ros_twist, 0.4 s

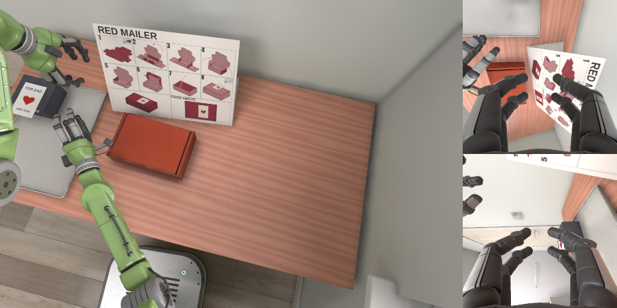R 566 194 171, 81 59 -1, -1 0 -100, 26, tips 19 -21 147, 18 21 146, -18 21 146, -18 -21 147. L 662 140 297, 24 -17 -96, 96 -8 26, 39, tips 19 28 146, 18 -27 146, -18 -28 147, -18 28 147. Base. Camera 289 -316 981, 29 4 -96, 15 -99 1

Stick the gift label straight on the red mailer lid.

right_twist: {linear: {x: -0.018, y: 0.053, z: -0.047}, angular: {x: 0.00, y: -0.01, z: 0.69}}
right_gripper: {position: 0.026}
right_thumb: {thumb_x: 0.000, thumb_y: 0.000, thumb_z: 0.000}
right_index: {index_x: 0.000, index_y: 0.000, index_z: 0.000}
right_middle: {middle_x: 0.000, middle_y: 0.000, middle_z: 0.000}
right_ring: {ring_x: 0.000, ring_y: 0.000, ring_z: 0.000}
left_twist: {linear: {x: 0.000, y: -0.001, z: 0.000}, angular: {x: 0.00, y: 0.00, z: 0.00}}
left_gripper: {position: 0.039}
left_thumb: {thumb_x: 0.000, thumb_y: 0.000, thumb_z: 0.000}
left_index: {index_x: 0.000, index_y: 0.000, index_z: 0.000}
left_middle: {middle_x: 0.000, middle_y: 0.000, middle_z: 0.000}
left_ring: {ring_x: 0.000, ring_y: 0.000, ring_z: 0.000}
cmd_vel: {linear: {x: 0.000, y: 0.000}, angular: {z: 0.000}}
